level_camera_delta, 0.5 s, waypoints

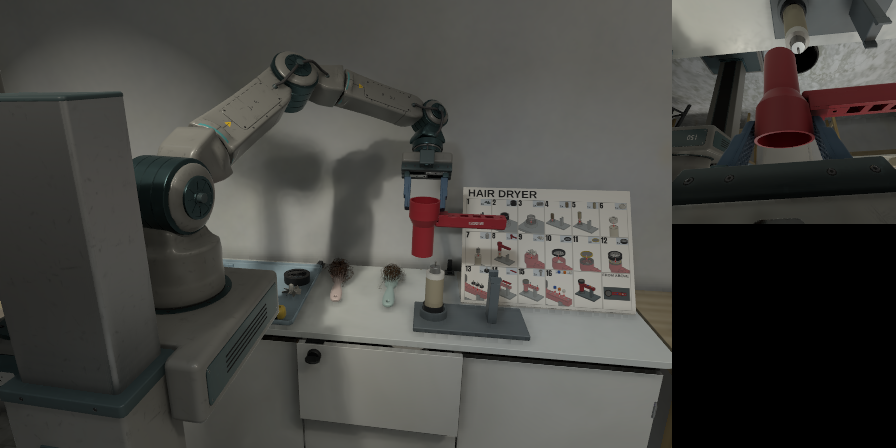R 190 279 999, -13 77 -62, 98 1 -19, 65. Base. Camera 557, -1 31 95, 100 2 0

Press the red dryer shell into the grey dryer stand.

R528504490500500499489 B500500500
